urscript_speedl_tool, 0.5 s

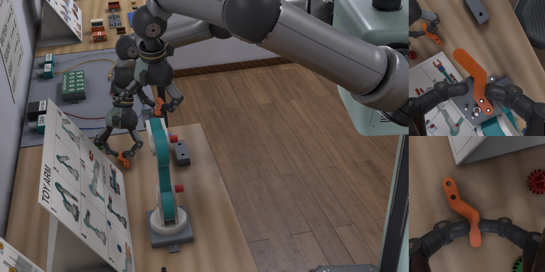R -284 863 1285, -14 91 -39, -99 -14 1, 8, tips 0 -17 129, 23 96 135, 0 9 131, -23 97 134. L -140 635 1152, -2 99 15, 89 8 -44, 18, tips 0 19 129, 23 -102 130, 0 -17 131, -23 -101 130. Base. Camera 876, -2 53 85, 100 4 0

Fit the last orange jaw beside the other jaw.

speedl(in_tool([0.106, 0.009, -0.163, -0.04, 0.05, 0.07]), a=5) # right
rq_move(255) # right
set_thumb([0.000, 0.008, -0.003]) # right
set_index([0.000, -0.010, 0.008]) # right
set_middle([0.000, -0.009, -0.006]) # right
set_ring([0.000, -0.017, 0.013]) # right
speedl(in_tool([0.003, 0.008, -0.032, 0.01, 0.00, 0.04]), a=5) # left
rq_move(218) # left
set_thumb([0.000, 0.000, 0.000]) # left
set_index([0.000, 0.000, 0.000]) # left
set_middle([0.000, 0.000, 0.000]) # left
set_ring([0.000, -0.002, -0.002]) # left
set_base([0.000, 0.000, 0.000])
